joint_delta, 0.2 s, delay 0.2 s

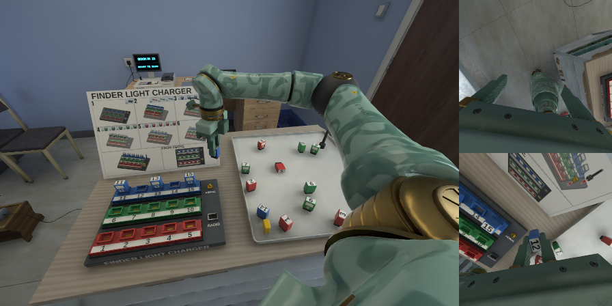R joints 108 58 -97 96 -120 109 -20, 514 -339 119, 0 0 -100, 38 -93 0, 19. L joints -10 108 37 119 153 -118 99, 380 377 232, 0 0 -100, 34 -94 -1, 110. Torso joints 283. Base. Head -44 39. Camera 151 -59 470, 56 -54 -62, -69 -72 0

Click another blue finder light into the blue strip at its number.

R504320513417524501429481 L500499500500500500500500 B500500500
